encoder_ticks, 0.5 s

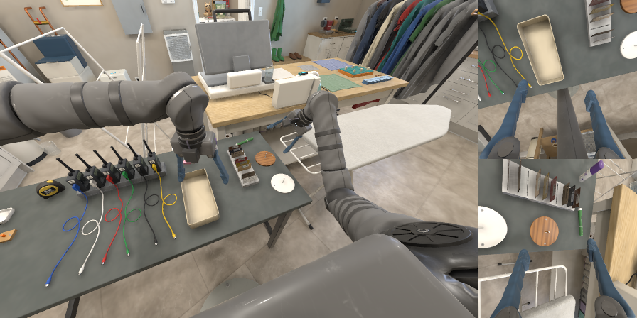R joints 30 29 10 99 96 -135 125, 595 -400 148, 43 26 -86, 83 26 50, 124. L joints 104 16 -95 108 -109 103 -144, 415 -22 232, 0 0 -100, -39 -92 0, 124. Camera 96 -26 628, 65 -23 -72, -33 -94 0
2392,2384,2158,3172,3138,509,3473,124,3236,2227,970,3274,808,3216,412,124

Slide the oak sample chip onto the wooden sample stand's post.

2443,2426,2056,3107,3307,478,3658,68,3236,2227,970,3274,808,3216,412,124
